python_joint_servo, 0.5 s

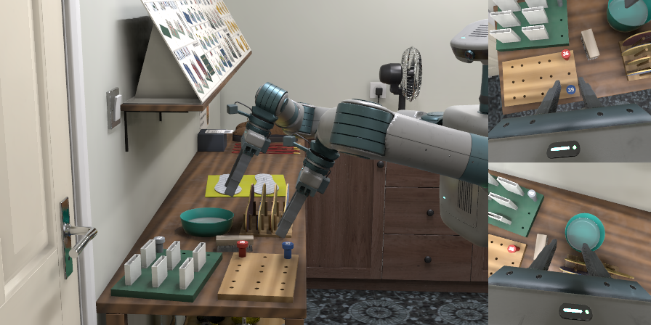R joints 88 50 -69 116 73 -101 70, 634 -283 948, 42 -7 -91, -16 -99 0, 64. L joints 108 12 -100 119 76 -76 93, 542 -65 899, 42 -13 -90, -30 -95 0, 46. Torso joints 561. Base. Camera 931 1588 1446, -17 -96 -22, -98 18 -1
right.servo_j([1.529, 0.867, -1.197, 2.031, 1.269, -1.762, 1.229])
right.gripper.move(0.064)
left.servo_j([1.886, 0.213, -1.741, 2.079, 1.318, -1.333, 1.620])
left.gripper.move(0.046)
torso.move(0.561)
base.move(0.000, 0.000, 0.000)

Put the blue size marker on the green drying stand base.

right.servo_j([1.530, 0.867, -1.196, 2.030, 1.269, -1.763, 1.229])
left.servo_j([1.882, 0.215, -1.742, 2.101, 1.333, -1.340, 1.644])
